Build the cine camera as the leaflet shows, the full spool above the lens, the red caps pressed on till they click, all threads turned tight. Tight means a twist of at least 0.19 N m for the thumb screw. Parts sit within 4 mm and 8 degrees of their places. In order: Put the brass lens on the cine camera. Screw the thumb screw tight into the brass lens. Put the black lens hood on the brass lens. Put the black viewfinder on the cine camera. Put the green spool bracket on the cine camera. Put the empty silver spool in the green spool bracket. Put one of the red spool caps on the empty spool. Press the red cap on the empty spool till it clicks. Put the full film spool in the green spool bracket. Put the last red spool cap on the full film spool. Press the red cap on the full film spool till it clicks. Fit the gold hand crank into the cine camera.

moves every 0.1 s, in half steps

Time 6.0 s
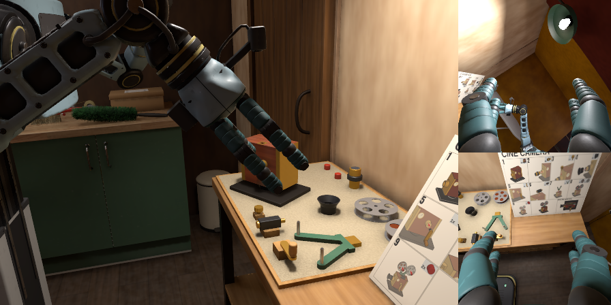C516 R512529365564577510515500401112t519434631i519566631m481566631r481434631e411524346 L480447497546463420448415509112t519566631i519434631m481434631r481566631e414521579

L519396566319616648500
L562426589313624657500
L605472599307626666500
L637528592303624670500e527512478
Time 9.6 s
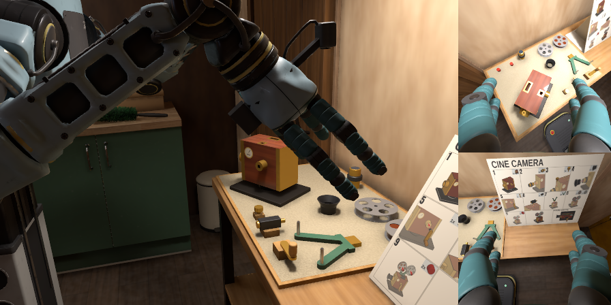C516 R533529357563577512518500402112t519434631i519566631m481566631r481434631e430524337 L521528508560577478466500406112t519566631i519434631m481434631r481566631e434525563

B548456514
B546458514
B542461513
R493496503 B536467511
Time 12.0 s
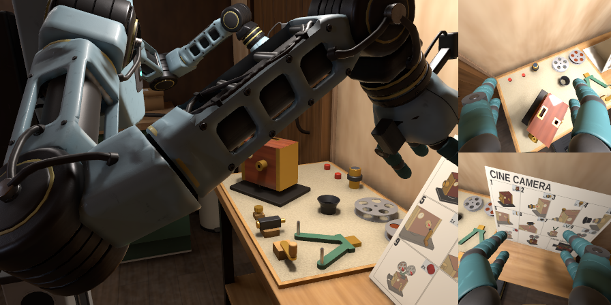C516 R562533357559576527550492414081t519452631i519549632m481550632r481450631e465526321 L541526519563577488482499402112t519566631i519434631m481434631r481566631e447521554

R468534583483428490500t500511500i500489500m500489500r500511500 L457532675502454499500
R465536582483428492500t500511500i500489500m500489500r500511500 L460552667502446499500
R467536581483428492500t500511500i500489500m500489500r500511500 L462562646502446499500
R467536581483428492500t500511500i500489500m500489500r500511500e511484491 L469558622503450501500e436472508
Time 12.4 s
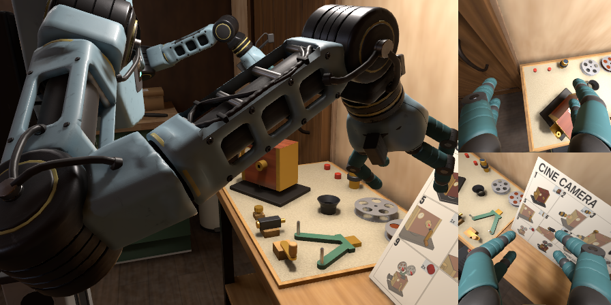C516 R556539371549576542579481441056t519465631i519537632m481537632r481463632e464527321 L535534545564576505509499400112t519566631i519434631m481434631r481566631e429514559

R468536583485428489500t500511500i500489500m500488500r500512500e519478490 L476544586503462501500
R468534583485428489500t500505500i500489500m500489500r500511500e528474488 L484528555503476501500
R468534583483428490500t500505500i500495500m500495500r500505500 L492514527
R468534583483428492500t500502499i500498499m500498499r500502499 L496506510500494500500
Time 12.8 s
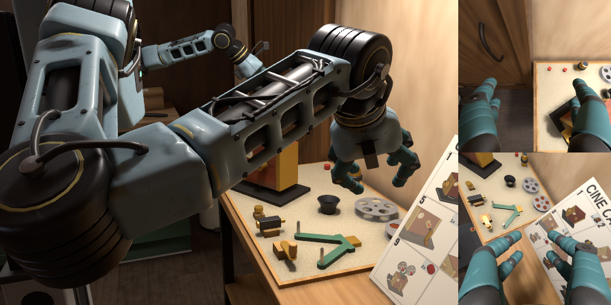C516 R552544383537578550593473473039t519473632i519528632m481527632r481473632e467523320 L532538554563577514522500402112t519566631i519434631m481434631r481566631e424512559

R468534583483428492500t500507498i500493498m500493498r500507498 L497502503
R466536584483428492500t500501500i500498500m500498500r500502500
R465534582483428490500i500498500
R467534581483428490500
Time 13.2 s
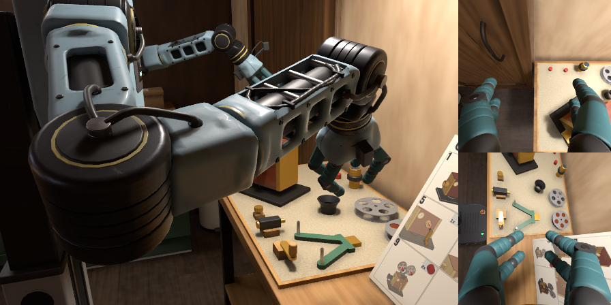C516 R546551399518582554593467519033t519476631i519525631m481525631r481475631e477518319 L532539555562577515523500403112t519566631i519434631m481434631r481566631e424512559

R468534583483428490500t500499500
R469534585483428492500
R467534586483428490500
R467534586483428490500
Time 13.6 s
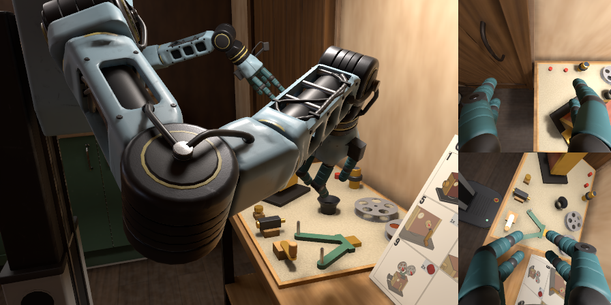C516 R540557412501587550576467556034t519475631i519525631m481525631r481475631e488524328 L532539555562577515523500403112t519566631i519434631m481434631r481566631e424512559

R467534586483428490500
R468532588483428490500
R468532588483428490500
R468534588483428490500
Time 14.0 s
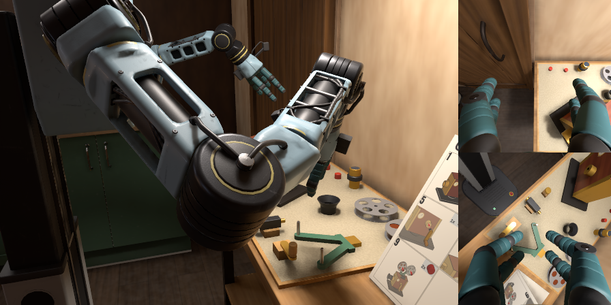C516 R535562426488591539545470584034t519475631i519525631m481525631r481475631e498531341 L532539555562577515523500403112t519566631i519434631m481434631r481566631e424512559

R465534586483428490500
R465534586483428490500
R465534586483428490500
R465534586483430490500
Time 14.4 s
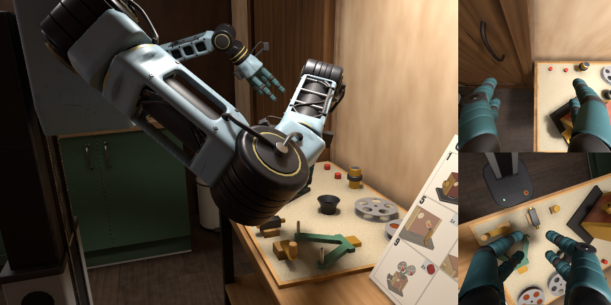C516 R530568440480595523507478597034t519475631i519525631m481525631r481475631e507533357 L532539555562577515523500403112t519566631i519434631m481434631r481566631e424512559

R465534586483430490500
R464534585483430490500
R464534585485428489500
R466534584485428489500
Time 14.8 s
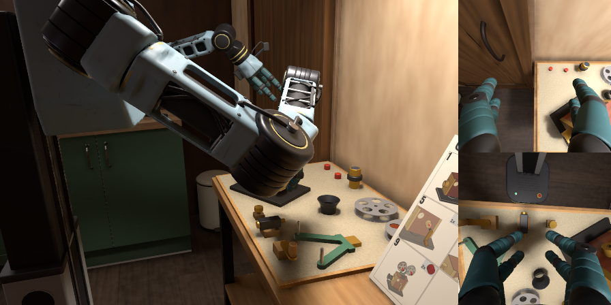C516 R525574452479598508472487595034t519475631i519525631m481525631r481475631e512532376 L532539555562577515523500403112t519566631i519434631m481434631r481566631e424512559

R466534584485430489500
R466538579485434489500
R472544566487444490500
R476550551491456493500
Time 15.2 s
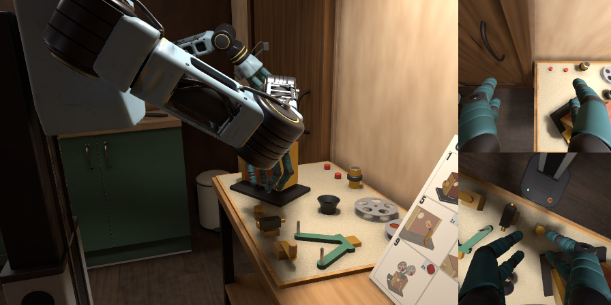C516 R519581466485598490436498577034t519475631i519525631m481525631r481475631e513529394 L532539555562577515523500403112t519566631i519434631m481434631r481566631e424512559

R485550532494472496500
R489546515498484496500
R495530504
R497516499502498499500
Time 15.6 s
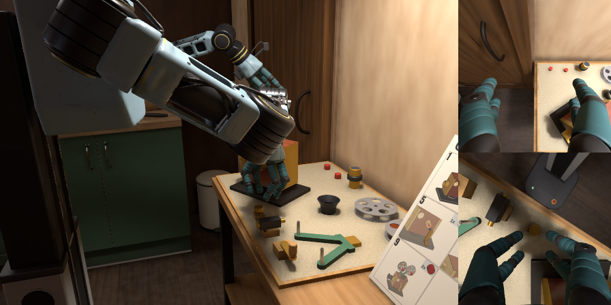C516 R518587469488598487429500570034t519475631i519525631m481525631r481475631e510529400 L532539555562577515523500403112t519566631i519434631m481434631r481566631e424512559

hold
hold
hold
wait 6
R500500496 L498498494
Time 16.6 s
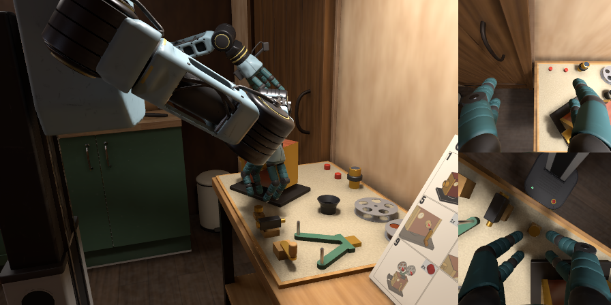C516 R518588469487598488429500570034t519475631i519525631m481525631r481475631e510530400 L532539555562577515523500403112t519566631i519434631m481434631r481566631e424512559

hold
hold
R498498496
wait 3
R499506498500502500500
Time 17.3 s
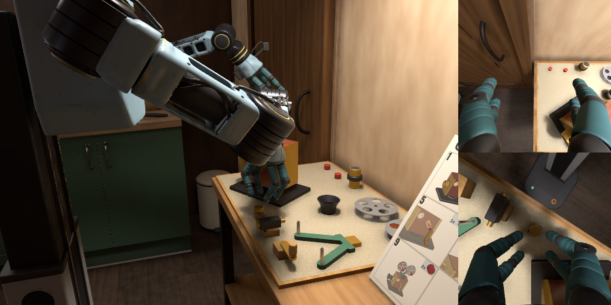C516 R518588469487598488429500570034t519475631i519525631m481525631r481475631e510530400 L532539555562577515523500403112t519566631i519434631m481434631r481566631e424512559

R499514498
R497524499500504500500
R497530499499506498500
R497532499
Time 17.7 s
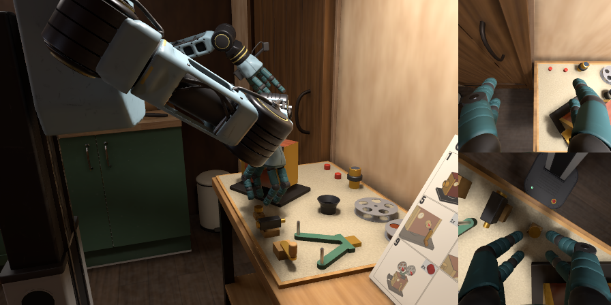C516 R518591469487598488430500571034t519475631i519525631m481525631r481475631e509530401 L532539555562577515523500403112t519566631i519434631m481434631r481566631e424512559

R499530498
R499522498
R498516496
hold
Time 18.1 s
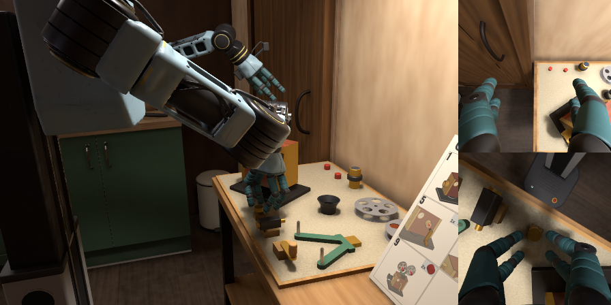C516 R518595469488598487431501573034t519475631i519525631m481525631r481475631e508531401 L532539555562577515523500403112t519566631i519434631m481434631r481566631e424512559

hold
hold
hold
Rt500506500i500494500m500493500r500507500
Rt500512500i500488500m500487500r500513500
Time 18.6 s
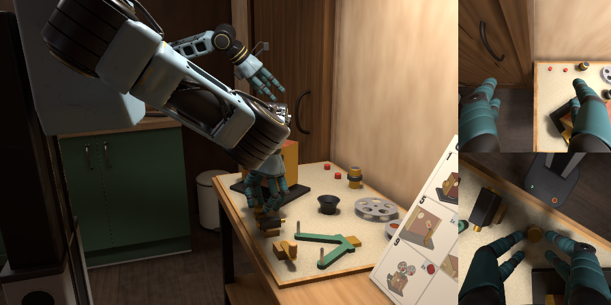C516 R518596469488598487431501573029t519478631i519523631m481523632r481477632e508532401 L532539555562577515523500403112t519566631i519434631m481434631r481566631e424512559

Rt500509500i500491500m500490499r500510499
Rt500504499i500494499m500493498r500507498
Rt500506497i500489496m500490496r500510496
Rt500510496i500483493m500486494r500514494
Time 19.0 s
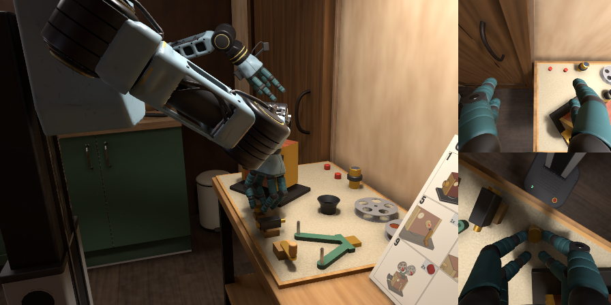C516 R518596469488598487431501573018t519483631i519517631m481512629r481488629e508532401 L532539555562577515523500403112t519566631i519434631m481434631r481566631e424512559

Rt500510496
Rt500511496i500483493m500491496r500509496
hold
hold
R499486498t500510497
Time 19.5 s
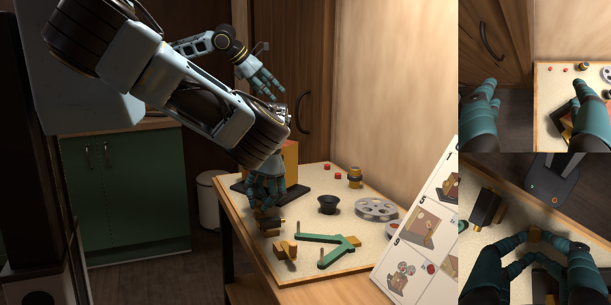C516 R518596469488598487431501573017t519484630i519517631m481506627r481494627e508532401 L532539555562577515523500403112t519566631i519434631m481434631r481566631e424512559

R499470498
R499444498
R497422499
R497404497
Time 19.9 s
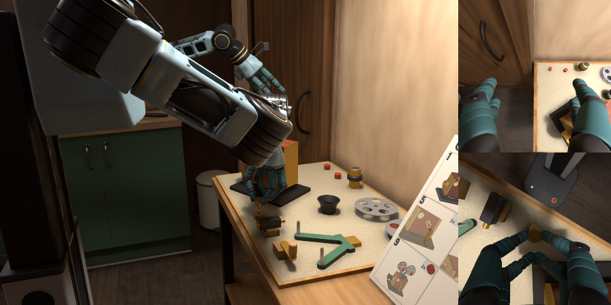C516 R518589469488598488431501573017t519484631i519517631m481506627r481494627e510530400 L532539555562577514523500403112t519566631i519434631m481434631r481566631e424512559

R498392496
R498386496e532450498
R498386496e539434499
R498386496e544418501
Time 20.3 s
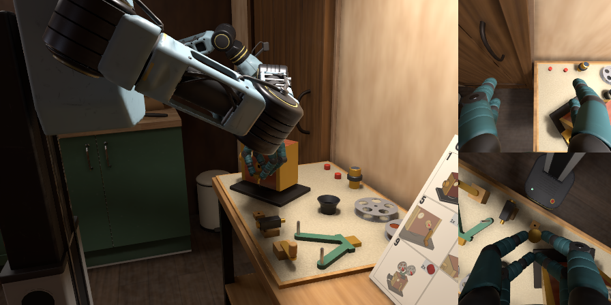C516 R518572469488599488431501573017t519484631i519517631m481506627r481494627e514524399 L532539555562577514523500403112t519566631i519434631m481434631r481566631e424512559

R499386498e540412503
R498388496e537408500
R498396496e531406502
R498414496e523416499
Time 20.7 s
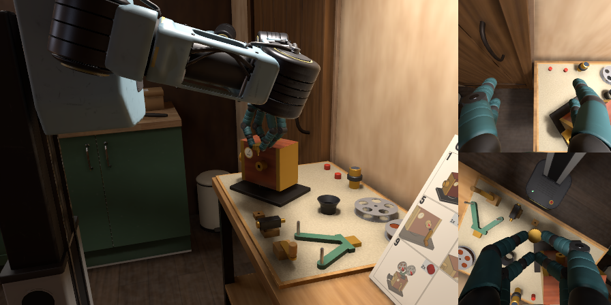C516 R518554469488599488431501573017t519484631i519517631m481506627r481494627e521510399 L532539555562577515523500403112t519566631i519434631m481434631r481566631e424512559

R498436496e516430502
R499462498e508456499
R499482498
hold
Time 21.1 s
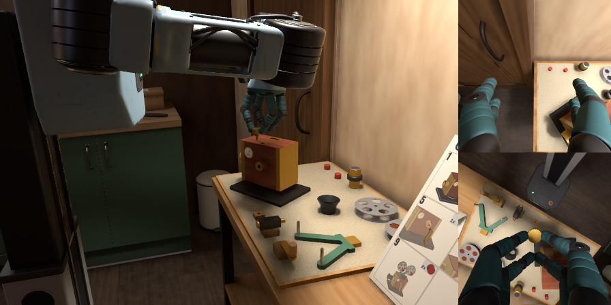C516 R518547469488598488431501573017t519484631i519517631m481506627r481494627e523501399 L532539555562577515523500403112t519566631i519434631m481434631r481566631e424512559

R497496497501500502500
R498498496
hold
hold
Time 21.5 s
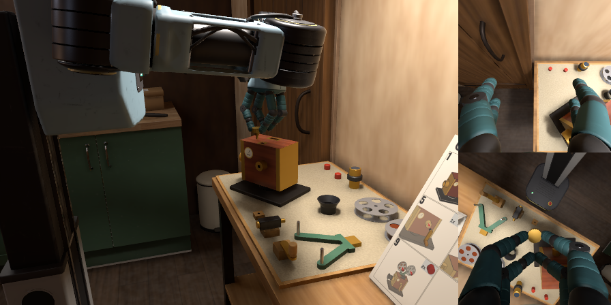C516 R518546469487598488431500573017t519484631i519517631m481506627r481494627e523501399 L532539555562577515523500403112t519566631i519434631m481434631r481566631e424512559

hold
hold
R498486496500502500500e502484499 L514508481t500488500i500512500m500512500r500488500
R500472494502506499500e506468493 L535520464
R505460487504516500500e509466481 L565538438t500489500i500511500m500511500r500489500
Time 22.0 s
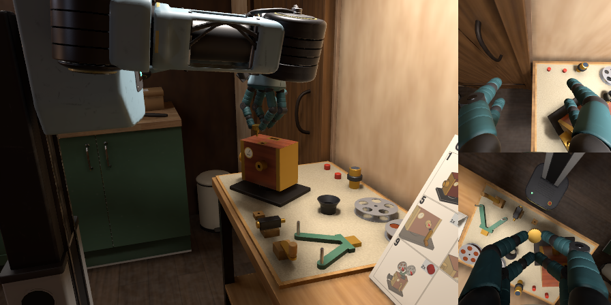C516 R518544468487598488432500574017t519484631i519517631m481506627r481494627e523499399 L535541552562577515523500403096t519556631i519443632m481443632r481557632e426514559

R513458479508528503500e511478469 L592552415t500489499i500510499m500510499r500490499
R520468470511542506500e512494451 L614562395502502499500t500489500i500511500m500511500r500489500
R527478462515556509500e512506436 L626566382t500489500i500511500m500511500r500489500
R530488457515564509500e510514420 L628568376t500489500i500512500m500512500r500488500
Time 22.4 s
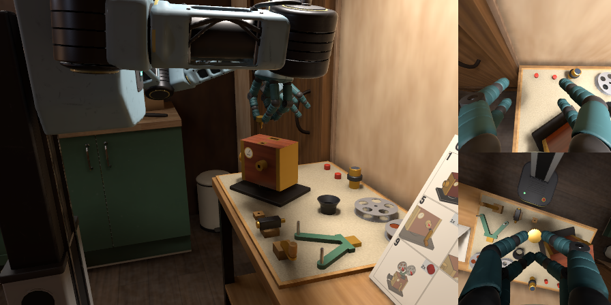C516 R522539465483598498452493587017t519484631i519517631m481506627r481494627e525496391 L553551537562577514523500403073t519544631i519455631m481455631r481545631e445527550

R531494454517568510500e506520417 L627570375t500495500i500510500m500510500r500490500
R530498453517570510500e502520412 L628572376501502497500t500495500i500504500m500504500r500496500
R530498453517570510500 L627574379t500499500
R530500453517570510500 L621574386t500493499i500509499m500509499r500491499
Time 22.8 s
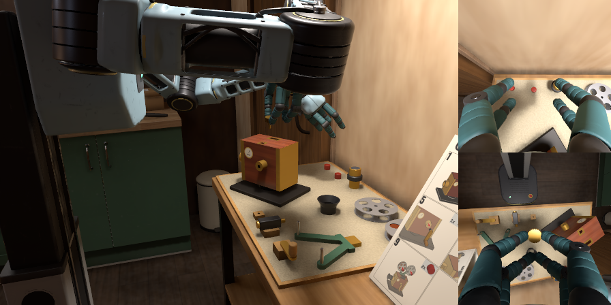C516 R527539458480597515489483598017t519484631i519517631m481506627r481494627e526499377 L574563519562577514522500403061t519538631i519461631m481461631r481539631e465534534

R531500454517570510500 L608576396t500499500i500501500m500501500r500499500
R531500454517570510500e480532417 L582576417t500493499i500511499m500511499r500489499
R531500454517570510500e476528419 L556572442t500502500i500498500m500498500r500502500
R529500455517570510500 L528558469
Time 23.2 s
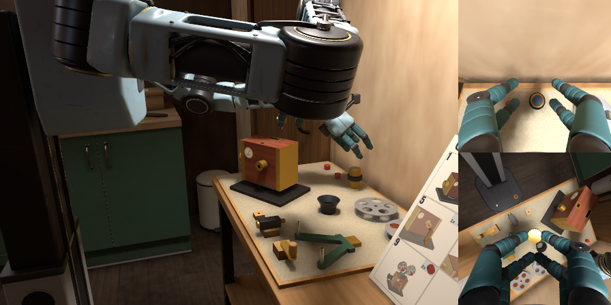C516 R533539451484594531528474592017t519484631i519517631m481506627r481494627e523504363 L588575506562577515522501402051t519534631i519467631m481467631r481533631e478533518

R529500455517570508500 L510542487
R528498458517570508500
R530498457517570508500
R530498457517570510500
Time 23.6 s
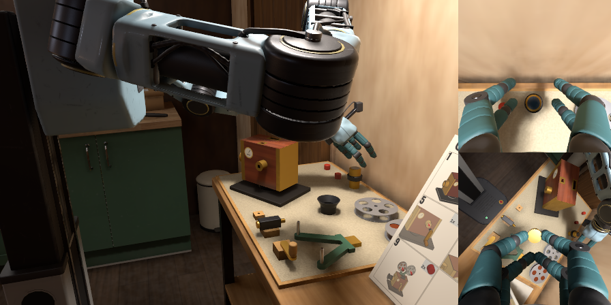C516 R538539444494589544562468572017t519484631i519517631m481506627r481494627e518506351 L589579505563577514522500402057t519537631i519463631m481463631r481537631e480534515

R529500455517570510500
R528500458517570510500 L497500499
R528500458517570508500
R528500458518570507500
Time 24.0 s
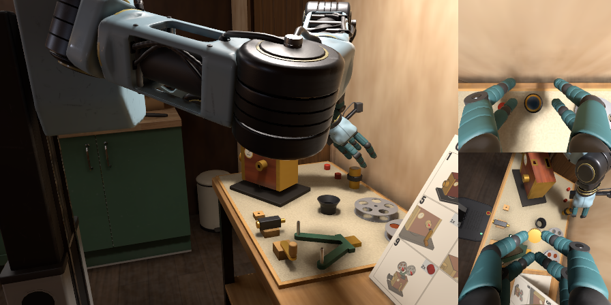C516 R543539438509585552586467540017t519484631i519517631m481506627r481494627e512507340 L589579505563577514522500402057t519537631i519463631m481463631r481537631e480534515

R528500458518570507500
R528500458518570507500
R529500460517570510500
R529498460517570510500
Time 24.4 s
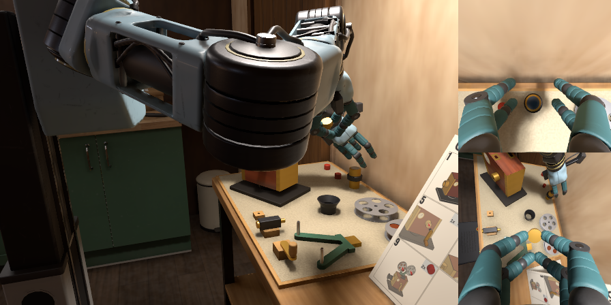C516 R549539431525580554595470501017t519484631i519517631m481506627r481494627e505506332 L589579504563577514522500402057t519537631i519463631m481463631r481537631e480534515

R527498460517570510500e476488475
R527498462517570508500
R527500462517570508500
R527500462517572508500
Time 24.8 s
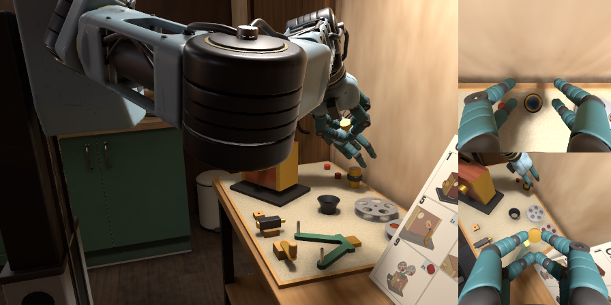C516 R554539425541577548589476462017t519484631i519517631m481506627r481494627e502505328 L589579505563577514522500402057t519537631i519463631m481463631r481537631e480534515

R529500462518572507500
R529498460518572507500
R529498462518570507500
R529498462517570510500
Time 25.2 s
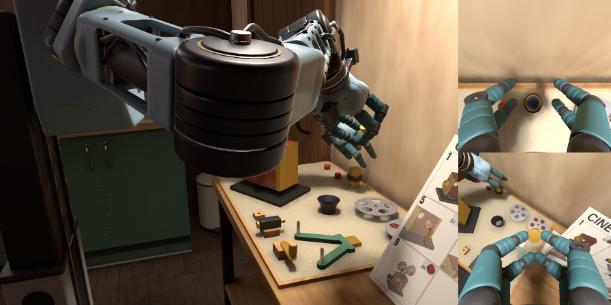C516 R560539418554575537568486428017t519484631i519517631m481506627r481494627e500505327 L589579505563577514522500402057t519537631i519463631m481463631r481537631e480534515

R528498464517570510500
R528498464517570508500
R526498465516566506500
R522498471513556505500
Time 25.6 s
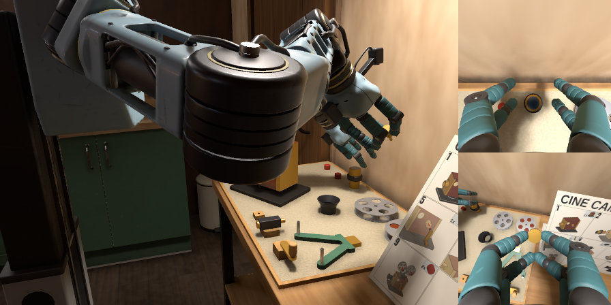C516 R564539412561576524541495409017t519484631i519517631m481506627r481494627e502508329 L589579505563577514522500402057t519537631i519463631m481463631r481537631e480534515

R517498478510542504500
R508498488506526504500e511500511
R502498495
hold
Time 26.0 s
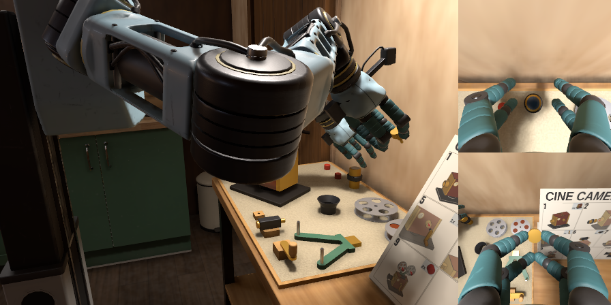C516 R567539409563576515523500403017t519484631i519517631m481506627r481494627e503508331 L589579505563577514522500402057t519537631i519463631m481463631r481537631e480533515

hold
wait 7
R497498503 L498498505
hold
hold
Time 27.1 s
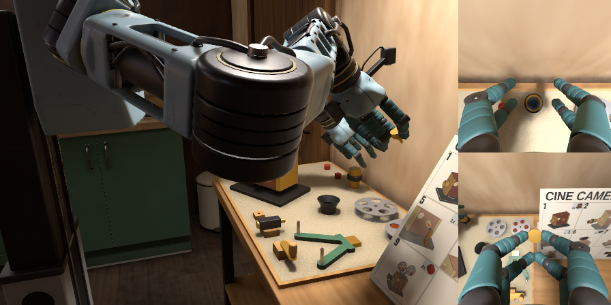C516 R567539409563577515523500403017t519484631i519517631m481506627r481494627e503508331 L589579505563577514522500402057t519537631i519463631m481463631r481537631e480533515

hold
R496498502
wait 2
L496506502
L496514502
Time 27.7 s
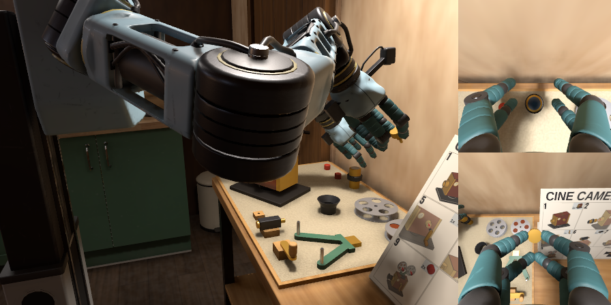C516 R567539410563577515523500403017t519484631i519517631m481506627r481494627e503508331 L589579505563577514522500402057t519537631i519463631m481463631r481537631e480533515

L494528502
L494538500
L494544500
L496544500
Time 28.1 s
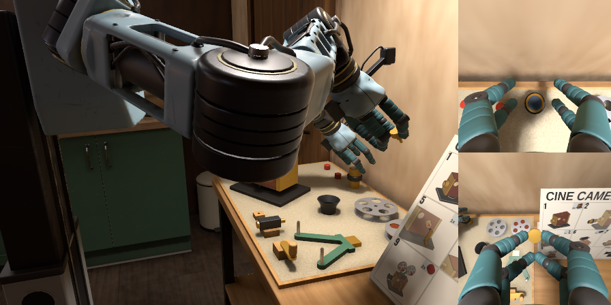C516 R567539410563577515523500403017t519484631i519517631m481506627r481494627e503508331 L589584505563577514522500402057t519537631i519463631m481463631r481537631e479534514

L496538500
L496532502
L496522502
L496516502
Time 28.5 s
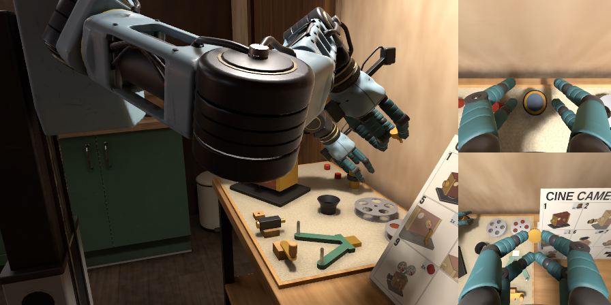C516 R567539410563577515523500403017t519484631i519517631m481506627r481494627e503508331 L589590505563577514522500402057t519537631i519463631m481463631r481537631e480535512

hold
hold
hold
hold
Lm500512500r500488500
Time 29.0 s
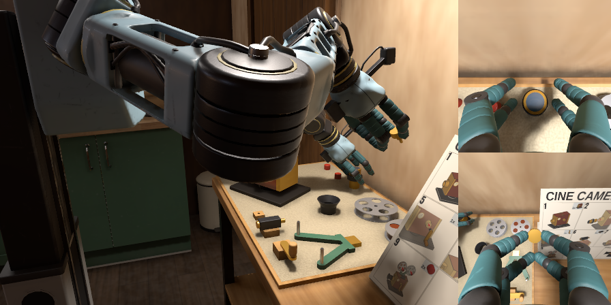C516 R567539410563577515523500403017t519484631i519517631m481506627r481494627e503508331 L589592505563577514522500402057t519537631i519463631m481463631r481537631e480535511

Lm500513499r500487499
Lm500513499r500487499
Lm500512499r500488499
Lm500512499r500488499
hold
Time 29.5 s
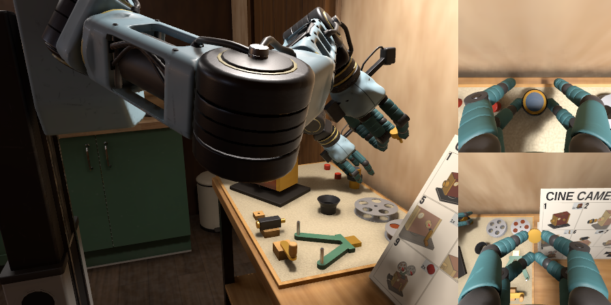C516 R566539409563577515523500403017t519484631i519517631m481506627r481494627e503508331 L589591505563577514522500402057t519537631i519463631m481474632r481527632e480535511

hold
Lr500488498
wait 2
L498486501
L498472501
L498444501
L496420502e503488527
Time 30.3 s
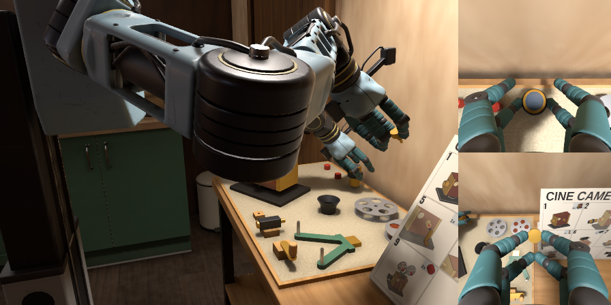C516 R567539410563577515523500403017t519484631i519517631m481506627r481494627e503508331 L589588505563577514522500402057t519537631i519463631m481474632r481526632e479535512

L496400502
L496390502
L498386501
L498384501
